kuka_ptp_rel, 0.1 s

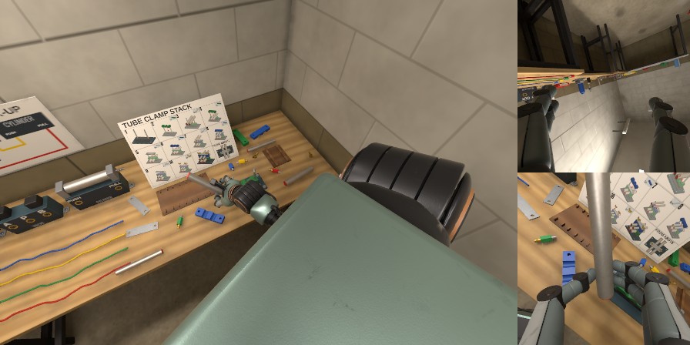R joints -18 3 114 0 -51 67, 481 -259 147, 71 -3 -70, 29 -90 33, 19, tips 0 -18 145, 12 18 146, -12 18 146. L joints -42 21 104 -74 -51 5, 302 501 134, 63 72 -29, -65 69 30, 126, tips 0 75 145, 12 -74 147, -12 -74 147. Torso joints 932. Base. Head -47 54. Camera 99 -56 824, 40 -43 -81, -73 -68 0

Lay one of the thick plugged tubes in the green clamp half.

R: PTP_REL {A1 -0.07, A2 -0.16, A3 0.07, A4 -0.12, A5 0.01, A6 -0.08}
R: GRIP(3.8)
L: PTP_REL {A1 0.00, A2 0.08, A3 -0.06, A4 0.05, A5 0.01, A6 0.09}
SET_base({forward -6.3, left -17.3, turn_left 0.00})
